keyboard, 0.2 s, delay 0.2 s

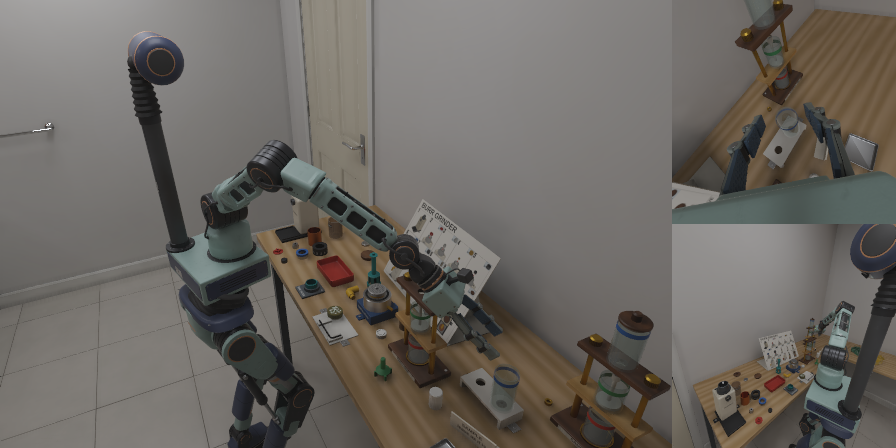R 316 728 776, 68 68 -28, -38 -1 -93, 70. Base. Camera 1737, -2 47 88, 100 5 0

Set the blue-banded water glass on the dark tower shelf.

> d8 f17 s5 q4 l2
